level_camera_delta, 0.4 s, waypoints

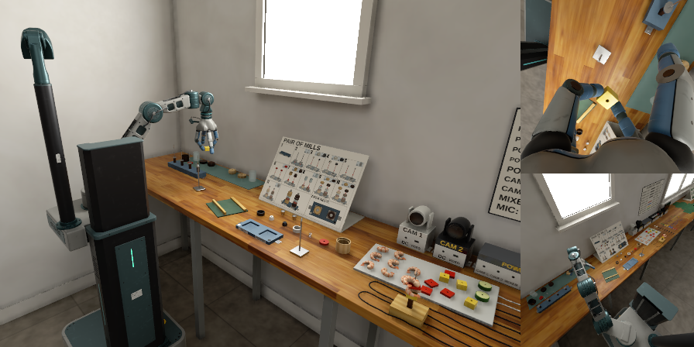R -280 459 1742, 0 100 0, 93 0 37, 23, tips 0 -22 158, 107 0 150, 0 21 157, -106 0 151. Base. Camera 1558, 1 33 94, 100 -2 0

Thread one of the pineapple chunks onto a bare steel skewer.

R501500499500500500485t500505498i501500500m500493497r500500500 B580500498
